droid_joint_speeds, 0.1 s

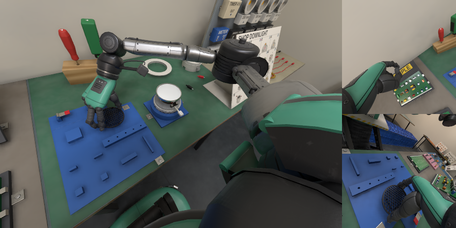R joints 97 42 -89 95 120 -74 -73, 470 -70 813, 0 0 -100, -50 87 0, 83, tips 15 -5 125, 23 95 127, 6 92 125, -9 40 58, -21 40 53. L joints 124 62 -73 103 83 -93 40, 540 265 1102, 0 0 -100, -100 0 0, 0, tips 33 -78 95, 28 -109 121, 5 -40 64, -10 -38 59, -22 -37 55. Torso joints 152. Base. Head -37 41. Camera 172 -51 1182, 42 -45 -79, -58 -80 15

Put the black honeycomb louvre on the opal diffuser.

[0.24, 0.33, 0.06, 0.25, 0.15, -0.10, 0.19, 0.29, 0.000, 0.000, 0.000, 0.000, 0.000, 0.000, 0.000, 0.000, 0.000, 0.000, 0.000, 0.000, 0.000, 0.000, 0.000, 0.00, -0.01, 0.00, 0.00, 0.00, 0.00, 0.00, 1.00, 0.000, 0.000, 0.000, 0.000, 0.000, 0.000, 0.000, 0.000, 0.000, 0.000, 0.000, 0.000, 0.000, 0.000, 0.000, 0.000, 0.000, 0.000, 0.00, 0.00, 0.00]
